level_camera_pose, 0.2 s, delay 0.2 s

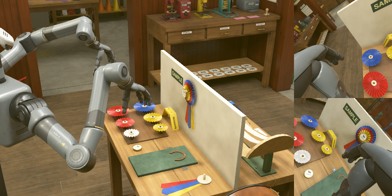R -67 717 1419, 0 100 0, 67 0 74, 96, tips 17 -13 122, 29 106 123, 6 107 125, -18 107 121. L -228 671 1808, 1 100 0, -67 1 -74, 96, tips 17 13 122, 29 -106 123, 6 -107 125, -18 -107 121. Base. Camera 990, -1 43 90, 100 2 0
R483679605500600500567500574096t500500500i500500500m500500500r500500500 L443668702501600500433501426096t500500500i500500500m500500500r500500500 B500500500

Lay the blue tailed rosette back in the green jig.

R484680605500600500567500574096 L444669702500600500433500426096 B498500502
